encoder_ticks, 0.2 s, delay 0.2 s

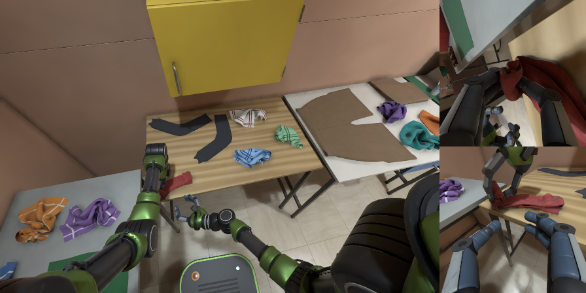R joints -35 -12 79 96 -43 -9, 418 115 815, 75 59 -29, 62 -79 0, 39, tips 0 -29 146, 12 28 147, -12 28 147. L joints -5 19 68 -1 -91 159, 482 226 815, -62 30 -72, 65 -31 -69, 2, tips 0 8 143, 12 -10 146, -12 -11 146. Torso joints 682. Base. Head -9 54. Camera 105 -11 1678, 57 -9 -81, -15 -99 0
1651,1912,2944,3140,1553,1940,39,0,-29,146,12,28,147,-12,28,147,1996,2260,2827,2033,1018,3856,2,0,8,143,12,-10,146,-12,-11,146,682,0,0,2048,1949,2668

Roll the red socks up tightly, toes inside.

1651,1912,2944,3140,1553,1940,39,0,-29,146,12,28,147,-12,28,147,1973,2387,2578,1987,1016,3886,0,0,2,141,12,-5,144,-12,-5,144,682,0,0,2048,1949,2667
